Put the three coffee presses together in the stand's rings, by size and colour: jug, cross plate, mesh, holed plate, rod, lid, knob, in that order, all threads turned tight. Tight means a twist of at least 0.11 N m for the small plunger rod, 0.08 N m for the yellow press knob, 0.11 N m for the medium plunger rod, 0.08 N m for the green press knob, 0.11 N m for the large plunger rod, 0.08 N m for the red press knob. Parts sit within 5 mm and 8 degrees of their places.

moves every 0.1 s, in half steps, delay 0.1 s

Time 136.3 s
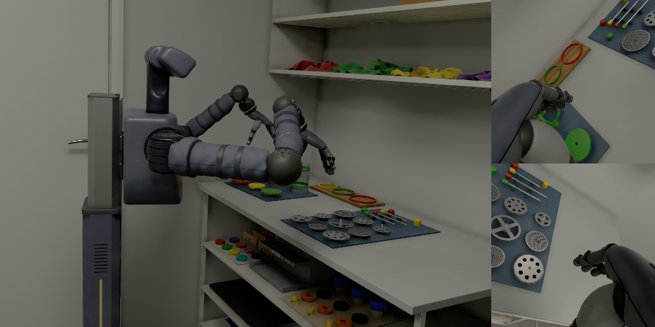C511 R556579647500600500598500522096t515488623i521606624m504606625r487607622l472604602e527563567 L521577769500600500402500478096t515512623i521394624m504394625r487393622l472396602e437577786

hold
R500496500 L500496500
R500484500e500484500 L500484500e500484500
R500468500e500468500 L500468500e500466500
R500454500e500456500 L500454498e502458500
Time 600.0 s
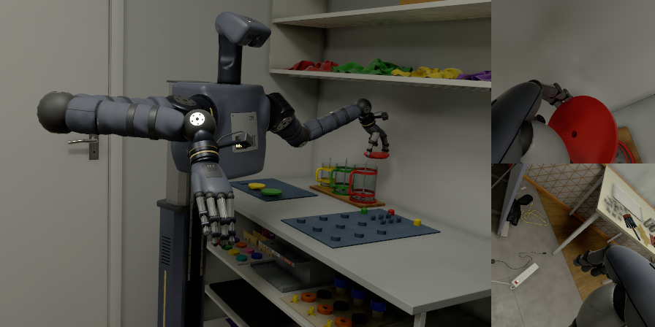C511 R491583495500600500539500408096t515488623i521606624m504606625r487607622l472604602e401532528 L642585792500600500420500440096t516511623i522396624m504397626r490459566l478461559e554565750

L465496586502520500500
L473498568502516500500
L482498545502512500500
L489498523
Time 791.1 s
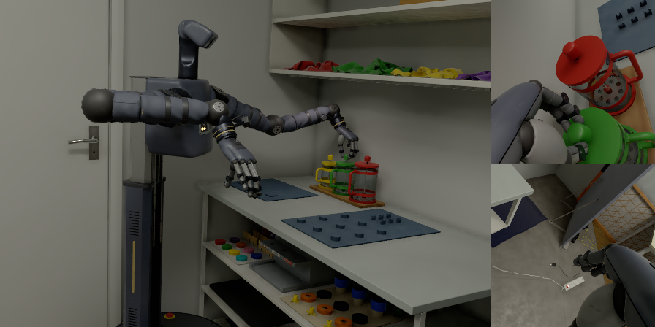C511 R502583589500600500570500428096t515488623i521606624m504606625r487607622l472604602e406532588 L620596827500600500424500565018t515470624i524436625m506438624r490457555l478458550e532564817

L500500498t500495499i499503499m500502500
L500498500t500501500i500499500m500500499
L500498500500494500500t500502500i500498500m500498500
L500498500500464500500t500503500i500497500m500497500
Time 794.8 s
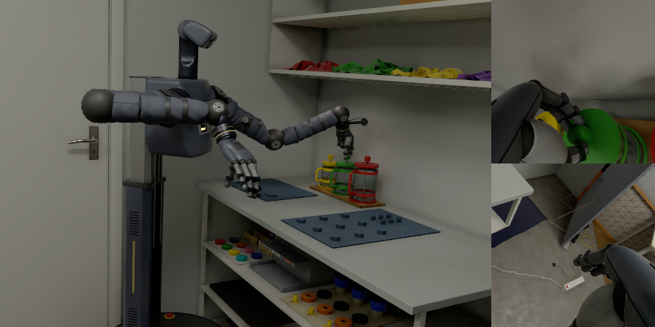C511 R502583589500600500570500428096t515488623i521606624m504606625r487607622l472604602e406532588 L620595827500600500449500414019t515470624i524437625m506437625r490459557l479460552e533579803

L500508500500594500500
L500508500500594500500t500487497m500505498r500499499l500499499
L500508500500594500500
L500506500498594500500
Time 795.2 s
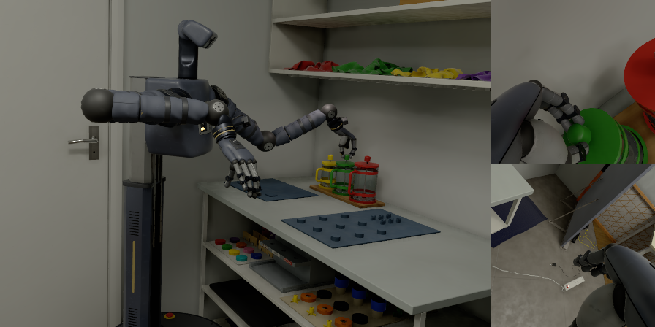C511 R502583589500600500570500428096t515488623i521606624m504606625r487607622l472604602e406532588 L620595827500600500406500467018t516470624i524437625m506437624r490459557l478459551e525581813

L500508500498594500500
L500508500500594500500
L500506500500594500500
L500506500498576500500
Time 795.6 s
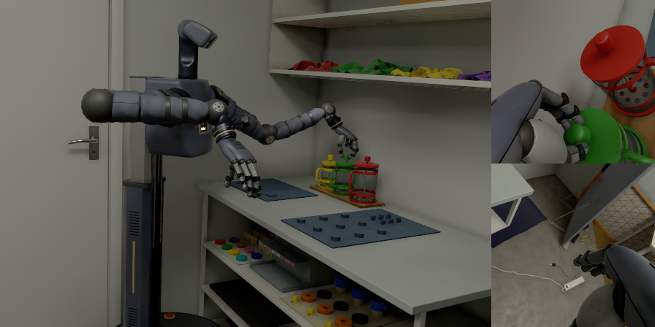C511 R502583589500600500570500428096t515488623i521606624m504606625r487607622l472604602e406532588 L620595827500600501406500535018t515470624i524437625m506437624r490458556l478458551e527573818

L500506500498540500500
hold
hold
L500504498t500490497i499506498m500504498r500499500
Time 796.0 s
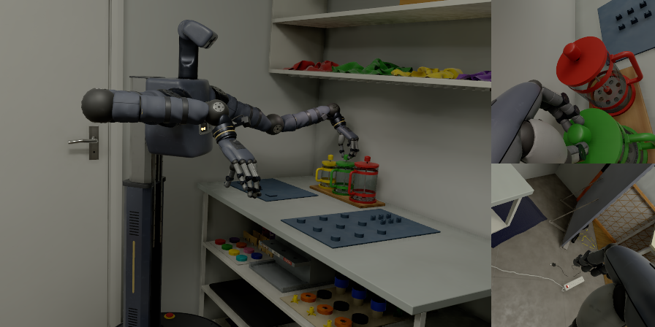C511 R502583589500600500570500428096t515488623i521606624m504606625r487607622l472604602e406532588 L620595827500600500424500565018t515470624i524437625m506437624r490458556l478458551e533563817

L500500500t500496499i499502499m500502499
L500500500t500501500i500499500m500499500r500501500
L500498500500494500500t500502500i500498500m500498500r500501500
L498498500500464500500t500503500i500497500m500497500
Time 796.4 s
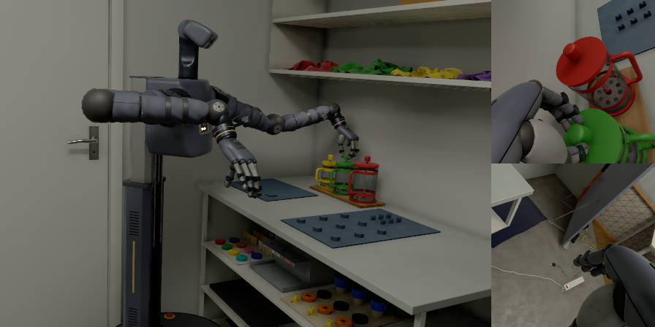C511 R502583589500600500570500428096t515488623i521606624m504606625r487607622l472604602e406532588 L620595827500600500424500565021t515472624i524436625m506436624r490458556l478458551e533563817

L498500500500430500500t500504500i500496500m500496500
L500502500500410500500e457572502
L500500498500398500500i500497500r500500503l500501501
L499500496500392500500m500498501r500501504l501502506
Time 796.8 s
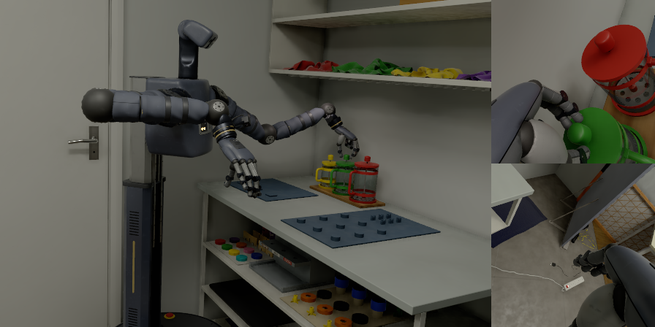C511 R502583590500600500570500428096t515488623i521606624m504606625r487607622l472604602e406532588 L619595828499600500401499516029t515476624i524432625m506432624r490458556l478458551e526574818

L501500498500390500500r500501507l500501504
L502500500500388500500l500501503
L502500500500388500500r500500504l501501503
L502500500500388500500
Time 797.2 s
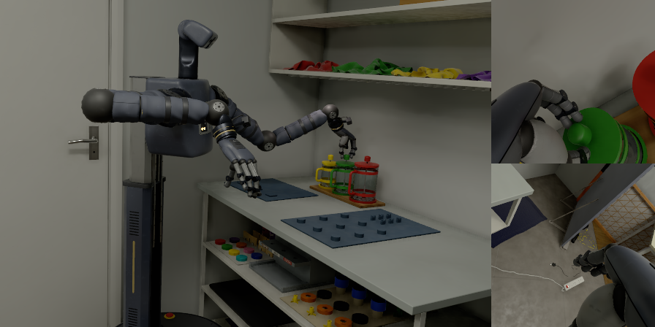C511 R502583589500600500570500428096t515488623i521606624m504606625r487607622l472604602e406532588 L619595827500600499422500438031t515476624i524430625m506431625r490460563l478460555e526581812

L501500498500388502500r500500502l501501503
L500498498502414501500r500500502
L500496498502458501500
Ll500499501
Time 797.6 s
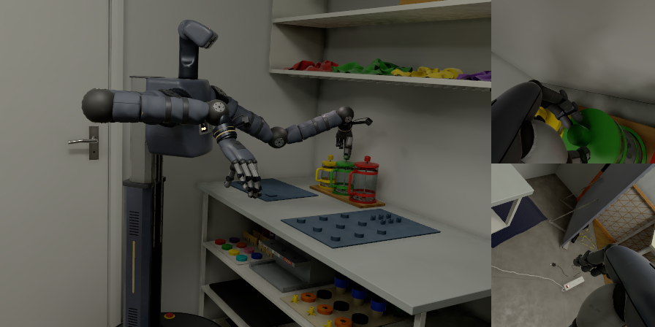C511 R502583589500600500570500428096t515488623i521606624m504606625r487607622l472604602e406532588 L620595827501600500479500402031t515476624i524430625m506430625r490460566l479462559e537575799

hold
hold
Lt500495500i500505500m500505500
hold
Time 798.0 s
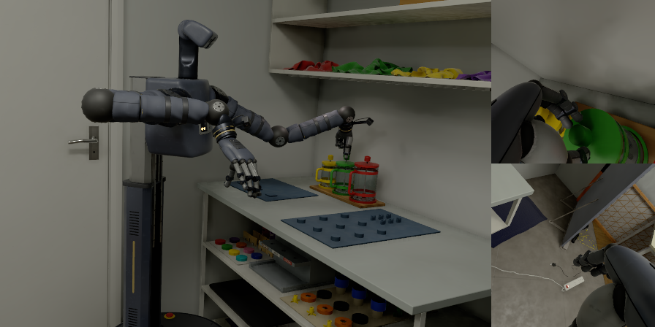C511 R502583589500600500570500428096t515488623i521606624m504606625r487607622l472604602e406532588 L619595827500600500481500402031t515476624i524430625m506431625r490459566l479461559e538573798

Lt500495500i500505500m500505500
Lt500495500i500504500m500504500
Lt501496499i499502499m500502499
L500502500t501491498i499504499m500504498r500500497l500500498
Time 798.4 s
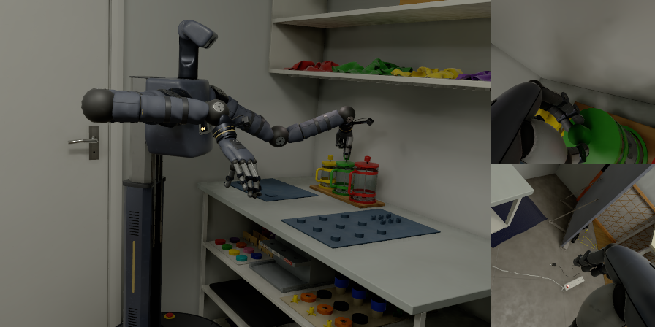C511 R502583589500600500570500428096t515488623i521606624m504606625r487607622l472604602e406532588 L619595827500600500481500402021t515472625i524436626m506436626r490459566l479461559e538573798

L500504500t501486495i499506498m500506497
L500504500t501487496l501500497
L500506500t501486496i499507498m500506498r500500497
Ll501499498
Lr500500497l500500498
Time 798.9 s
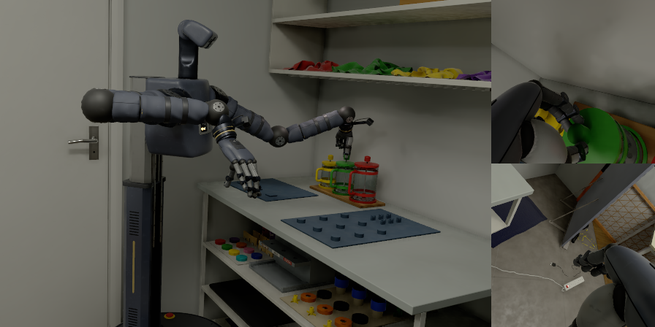C511 R502583589500600500570500428096t515488623i521606624m504606625r487607622l472604602e406532588 L619595827500600500481500402019t515470624i524436625m506437625r491460562l479461556e538574798

L500506500r499500497l500500498
L500508500
Lr500499497l500499498
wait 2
L500508502500520502500r499499498l500499498
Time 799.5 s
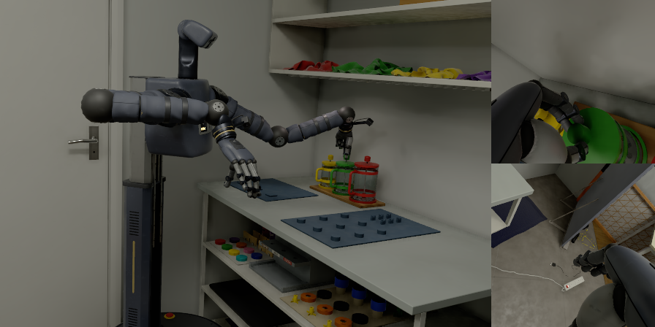C511 R502583589500600500570500428096t515488623i521606624m504606625r487607622l472604602e406532588 L619595827501600500481500402019t515470624i524436625m506437625r490459558l479459553e538574798

L500508502499558502500
L500508500499584502500
L500508500500592500500
L500508500500594500500
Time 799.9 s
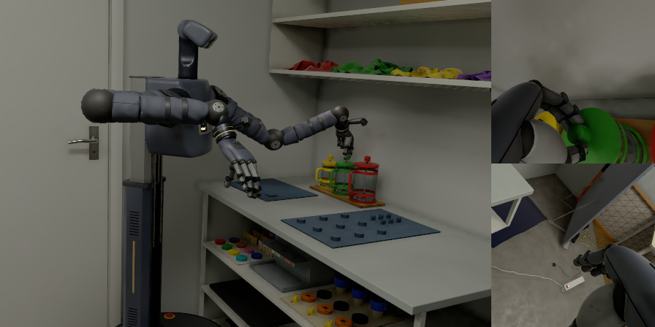C511 R502583589500600500570500428096t515488623i521606624m504606625r487607622l472604602e406532588 L619595827500600500447500415019t515470624i524436625m506437625r490458556l478458551e532579804

L500508500500594500500
L500508500500594500500
L500508500498594500500
L500508500498594500500
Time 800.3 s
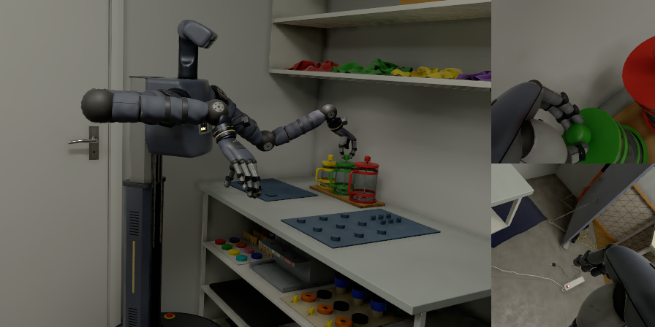C511 R502583589500600500570500428096t515488623i521606624m504606625r487607622l472604602e406532588 L619595827500600501405500469019t515470624i524436625m506437625r490458556l478458551e524581814

L500508500500594500500
L500508500500594500500
L500508500500594500500
L500506498498572500500
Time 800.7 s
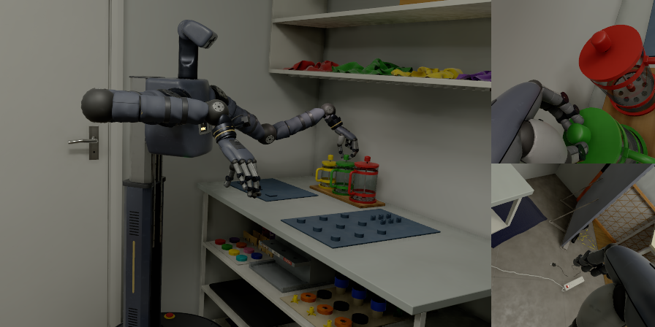C511 R502583589500600500570500428096t515488623i521606624m504606625r487607622l472604602e406532588 L619595827500600501407500537019t515470624i524436625m506437625r490458556l478458551e527573818

L500506498498536500500
hold
hold
hold
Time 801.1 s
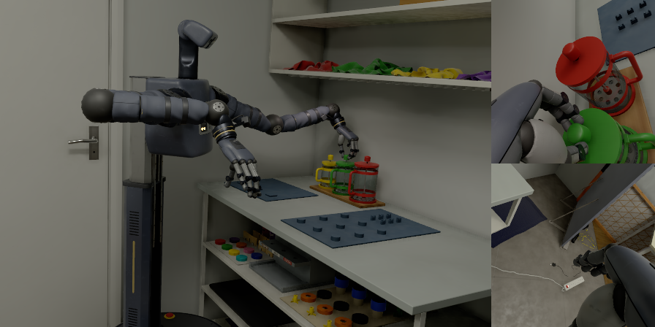C511 R502583589500600500570500428096t515488623i521606624m504606625r487607622l472604602e406532588 L619595827500600500424500565019t515470624i524436625m506437625r490458556l478458551e532563817

L500504500t500493498i499504499m500503499r500499500
L500502500t500501500i500501500m500501500r500500499
L500500500t500502500i500498500m500498500r500501500
L500500500500494500500t500502500i500497500m500497500r500501500
L500500500500464500500t500503500i500496500m500496500
L500498500500430500500m500497500r500499500
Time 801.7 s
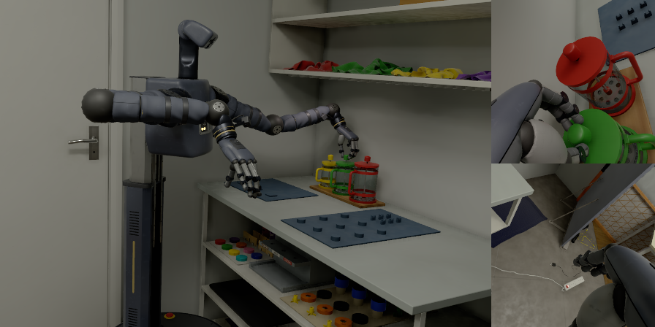C511 R502583589500600500570500428096t515488623i521606624m504606625r487607622l472604602e406532588 L620595827500600500423500564023t515473624i524434625m506435625r490459556l478458551e532564817

L498500500500410500500e458568504
L498500499500398500500i500499500m500498500r500501502l500501503
L500500498500390500500t500501500i500499500r500501506
L501500498500388500500r500501505l501502506
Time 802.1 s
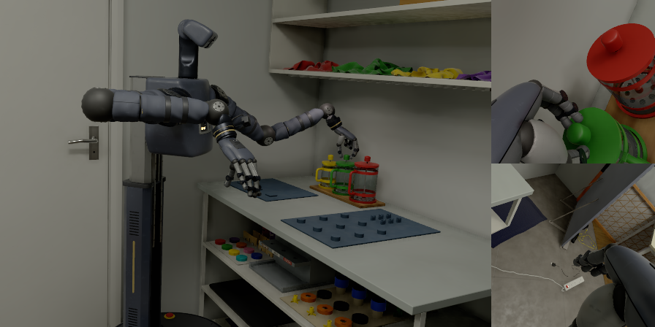C511 R502583589500600500570500428096t515488623i521606624m504606625r487607622l472604602e406531588 L619595827500600500400500506028t515475624i524432625m506432625r490458556l478459551e524577818

L502500500500390500500i500499500m500499500
L502498500500390500500r500499504l500500503
L502500500500388502500l500500502
L501500498500388502500r500500502l500500502
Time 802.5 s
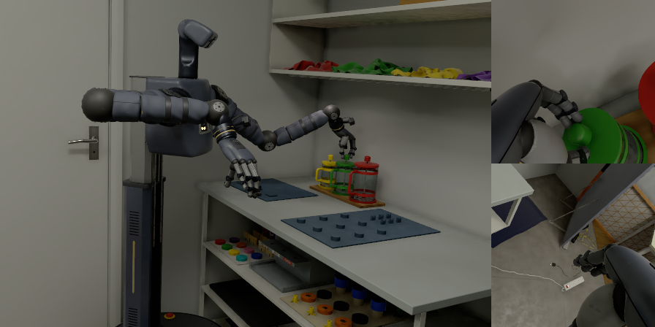C511 R502583589500600500570500428096t515488623i521606624m504606625r487607622l472604602e406531588 L619595827501600499428500430030t514475624i524430625m506430625r490459562l479461557e528581809

L501498498502414501500r500500502
L500496498502458501500
L498498500r500501501
Lr500501501
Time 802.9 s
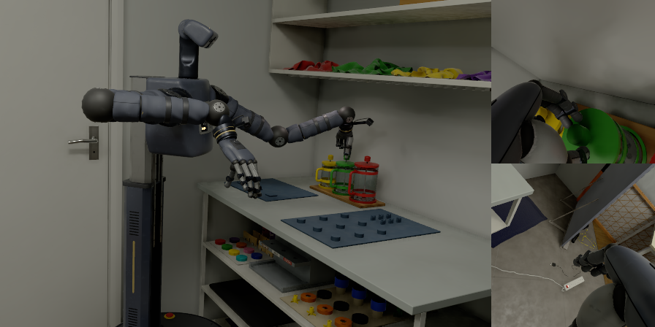C511 R502583589500600500570500428096t515488623i521606624m504606625r487607622l472604602e406531588 L620595827500600500480500402030t514475624i524430625m506430625r490459565l478461559e538573798

hold
Lt501496500i500505500m500504500
hold
Lm500504500
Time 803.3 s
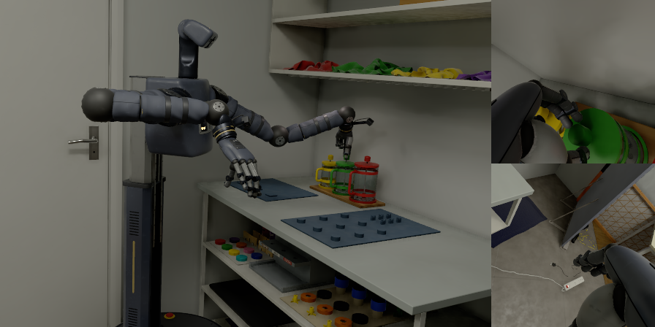C511 R502583589500600500570500428096t515488623i521606624m504606625r487607622l472604602e406531588 L619595827500600500481500402029t515475624i524431625m506431625r490460566l478461559e538573798

Lt500497500i500505500m500504500
Lt500497500m500504500
L500502500t500498500i499501500m500501500
L500504500t501493498i499502499m500501499r500499498l501500499
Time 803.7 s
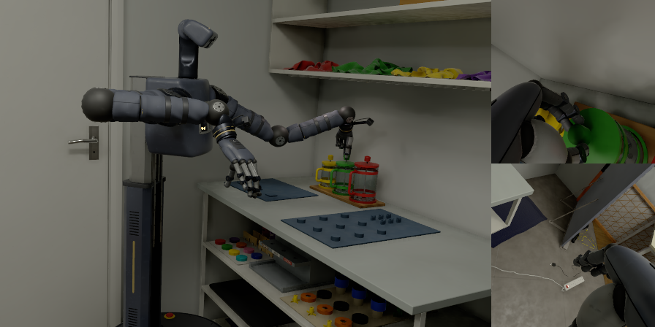C511 R502583589500600500570500428096t515488623i521606624m504606625r487607622l472604602e406531588 L620595827500600500480500402021t515472624i524436626m506436625r490460566l478461559e538573798

Lt501488497i499504498m500503498r500500497l501500497
L500504500i499505498m500504498
L500504500i499506498r500500497
L500506502t501489497r500500497l500500498
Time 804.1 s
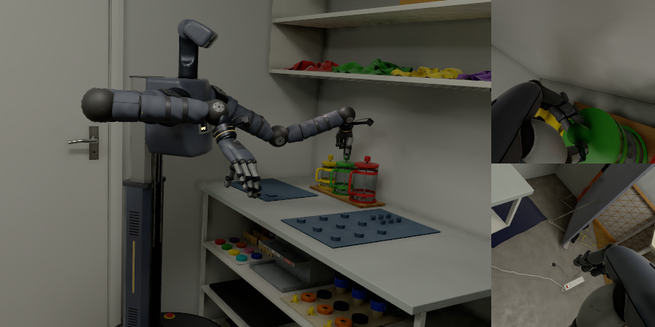C511 R502583589500600500570500428096t515488623i521606624m504606625r487607622l472604602e406531588 L620595827500600500480500402019t515470624i524436625m506436624r490460562l479461556e538573798

Ll500500498
L500506500m500504499r500500497l500499498
Ll500499498
L500508502498520500500
L500508502498556500500r500499497l500499498
L499506502500584500500
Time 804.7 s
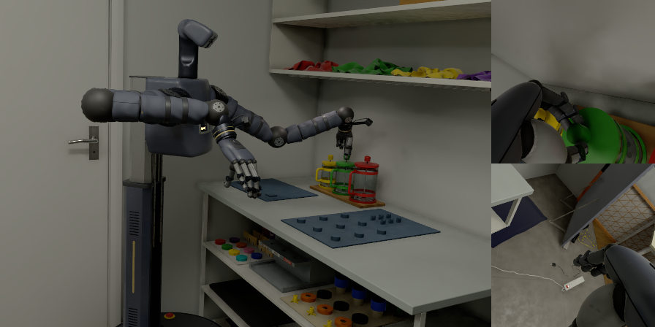C511 R502583589500600500570500428096t515488623i521606624m504606625r487607622l472604602e406531588 L620596827500600500469500405019t515470624i524436625m506436625r490460559l479459553e537574799

L499506502500592500500
L500506502500594500500
L500506500500594500500r499499499l500499499
L500506500500594500500
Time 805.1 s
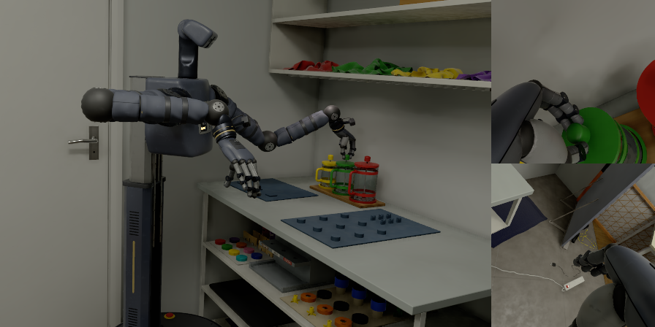C511 R502583589500600500570500428096t515488623i521606624m504606625r487607622l472604602e406531588 L619596827500600500416500445019t515470624i523436625m506436625r490459557l478459552e527581810

L500506500500594500500
L500506500500594500500r500498499
L502504500498594500500
L502506500498592500500
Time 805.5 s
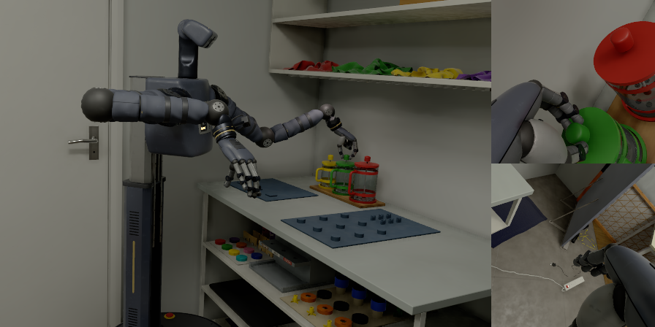C511 R502583589500600500570500428096t515488623i521606624m504606625r487607622l472604602e406531588 L619596827499600501401499512019t515470624i523436625m506436625r490457556l478458551e524578818

L500506502500592500500
L500504500500574498500
L500504498498536499500
L500504498500510500500
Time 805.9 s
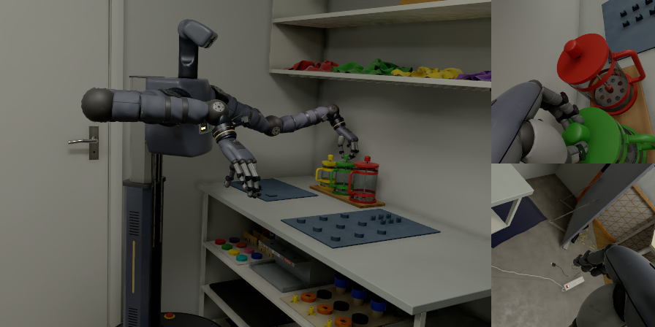C511 R502583589500600500570500428096t515488623i521606624m504606625r487607622l472604602e406531588 L620596827500600500423500564019t515470624i523436625m506436625r490457556l478458551e531565818

L500504500
hold
hold
L500500500t500495498i500503499m500502499
L500498500t500499500i500500501m500500501
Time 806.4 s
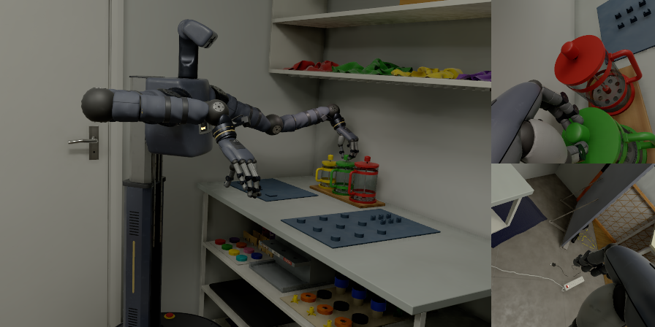C511 R502583589500600500570500428096t515488623i521606624m504606625r487607622l472604602e406531588 L619596827500600500424500565019t515470624i523436625m506436625r490457556l478458551e532563817

L500498500t500501500i500498500m500498500
L500496500500494500500t500502500i500497500m500497500
L500496500500464500500t500503500i500497499m500497499
L500496500500432500500
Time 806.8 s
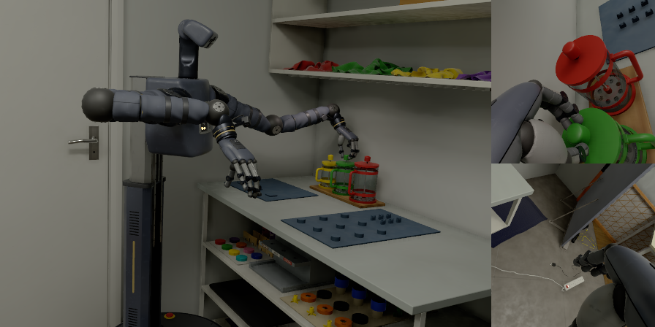C511 R502583589500600500570500428096t515488623i521606624m504606625r487607622l472604602e406531588 L620596827500600500421500561024t515472624i524434625m506434625r490457556l478458551e532564817

L498498500500414500500i500499500e460566505
L500498500500402500500t500501500i500499500m500498500r500502504l501502502
L501498498500392500500t500502501i500499501m500498501l500501502
L501498498500388500500i500499501r500502507l500501504
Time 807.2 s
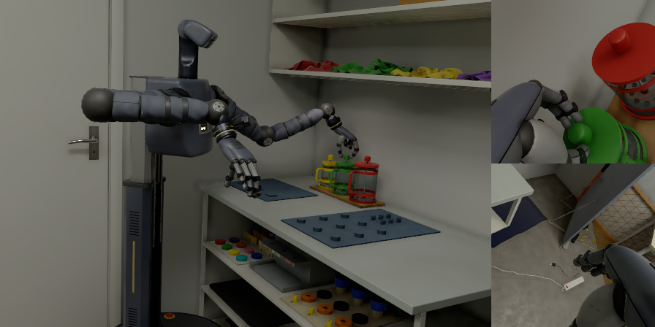C511 R502583589500600500570500428096t515488623i521606624m504606625r487607622l472604602e406532588 L619595828499600500400499498028t515474624i524432625m506432624r490458557l478459552e524577818

L501500498500388500500r500500504l500501503
L502500500500390500500i500499500r500500504l501503504
L502500500500390500500r500500502l501502503
L500500500500388502500r500500502l501501504
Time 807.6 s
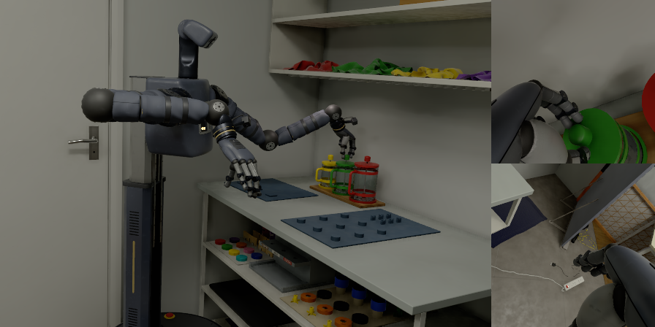C511 R502583589500600500570500428096t515488623i521606624m504606625r487607622l472604602e406532588 L620595827500600499434500425031t515476625i524431626m506430625r490459563l479461556e528580810

L500498498502410501500r500500502
L499496496502454501500
L498498499500486502500r500501501
Lr500501501
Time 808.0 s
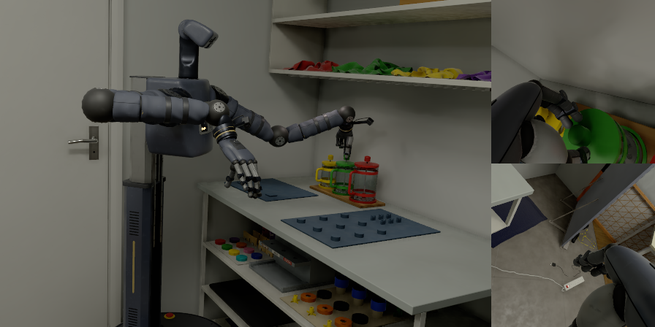C511 R502583589500600500570500428096t515488623i521606624m504606625r487607622l472604602e406532588 L620595827500600500481500402031t515476625i524430625m506430625r490459565l479461559e538573799

hold
Lt500493500i500505500m500505500
hold
Li500506500m500505500
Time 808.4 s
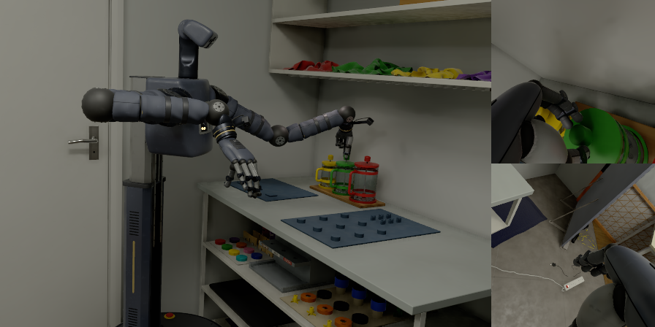C511 R502583589500600500570500428096t515488623i521606624m504606625r487607622l472604602e406532588 L619595827500600500481500402026t515473625i524432626m506433625r490460566l479461560e538573798

Lt500498499i500501500m500501500
L500502502t501494498i499503499m500502499r500500499l500499499
L500504500t501488496i499505498m500504498r500500497l500500498
L500506500t502485496i499506498m500506498l501500497
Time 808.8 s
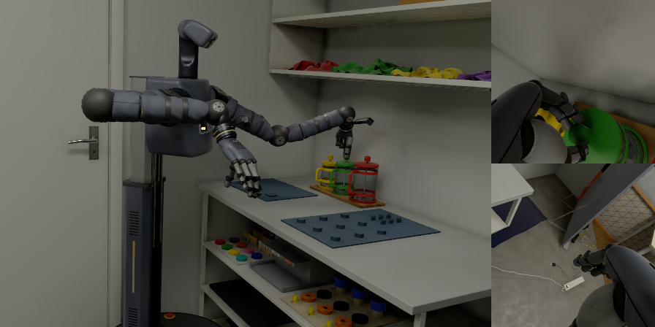C511 R502583589500600500570500428096t515488623i521606624m504606625r487607622l472604602e406532588 L619595827500600500481500402020t515470624i524435625m506435625r490460566l479461559e538573798

L500506500t502487496m500505498r500500497l501500497
Lt502487496i499507498m500506498r500500497
L500506502r500500497l500500497
Lr500500497
Lr500500497l500500498
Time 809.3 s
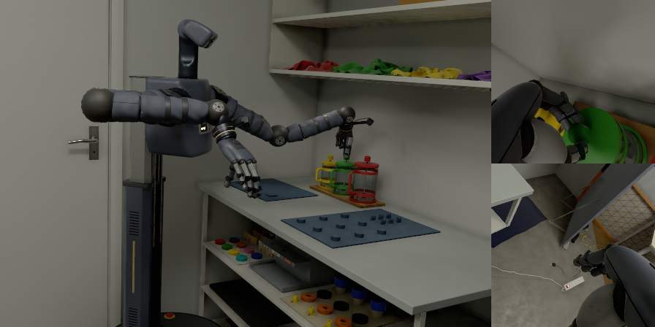C511 R502583589500600500570500428096t515488623i521606624m504606625r487607622l472604602e406532588 L619595827500600500481500402018t515469624i524435625m506436625r490460561l479461555e538573798

L500508502500518500500t501487496m500505498r500499497l500499498
L500508502500554500500
L500506502498582500500
L500506502498592500500r499499499l500499499
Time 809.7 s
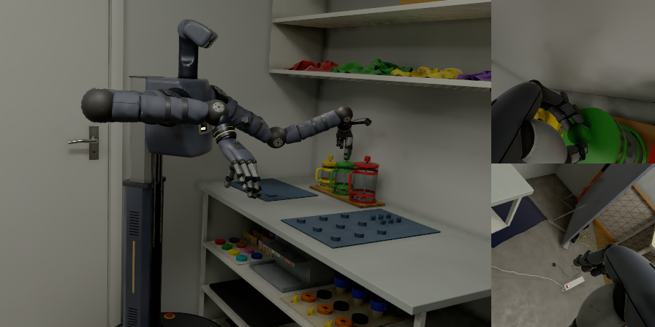C511 R502583589500600500570500428096t515488623i521606624m504606625r487607622l472604602e406532588 L619595827500600500463500407018t515469624i524436625m506436624r490459558l479460553e535576802

L500508502500594500500
L500508502500594500500
L500506500500594500500r500499499l500499499
L502506500500594500500
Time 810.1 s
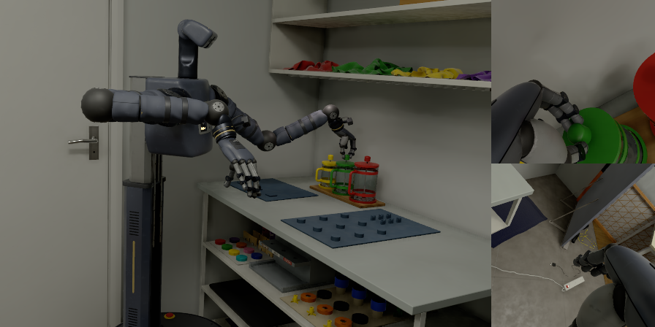C511 R502583589500600500570500428096t515488623i521606624m504606625r487607622l472604602e406532588 L619595827500600500413500451018t515469624i524436625m506437624r490459557l478459552e525581813

L502508501500594500500
L500508500500592500500
L500508500498592500500
L502508501498594500500
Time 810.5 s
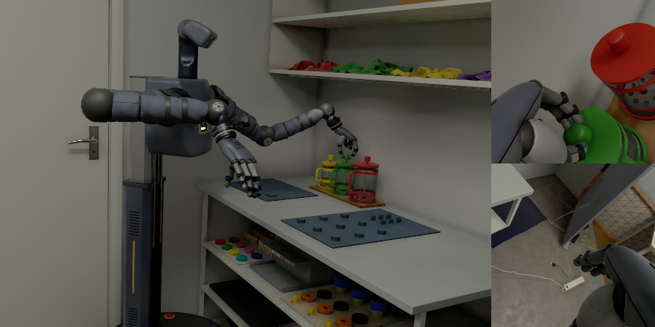C511 R502583589500600500570500428096t515488623i521606624m504606625r487607622l472604602e406532588 L619595827500600501402500518018t515469624i524436625m506436624r490458556l478458551e524576819

L502506500500578500500
L500506498500540500500
hold
L500506500500502500500
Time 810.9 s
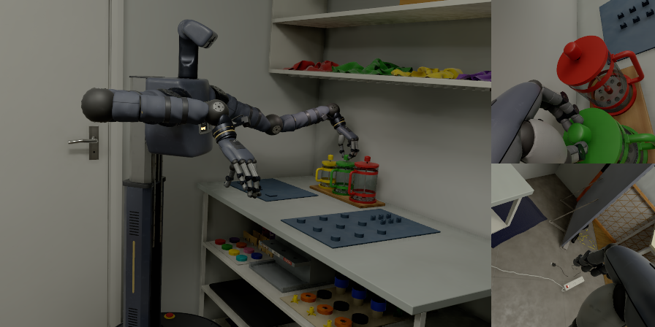C511 R502583589500600500570500428096t515488623i521606624m504606625r487607622l472604602e406532588 L620595827500600500424500564018t515469624i524436625m506437624r490458556l478458551e532563817

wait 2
L500504500t501493498i500503499m500503499
L500500500t500499500i500501500m500501500
Lt500501500i500499500m500499500
L500500500500494500500t500502500i500497500m500497500
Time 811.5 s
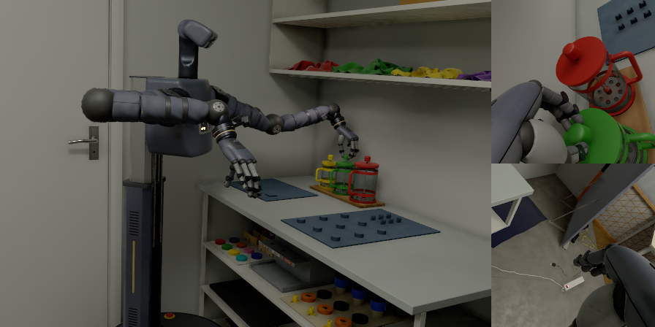C511 R502583589500600500570500428096t515488623i521606624m504606625r487607622l472604602e406532588 L620595827500600500424500565020t515471624i524435625m506436625r490458556l478458551e532563817

L500500500500464500500t500503500i500496500m500496500
L500500500500432500500
L498500499500414500500t500502500i500499500e459566508
L500500498500402500500t500502500m500499500r500501502l500501501
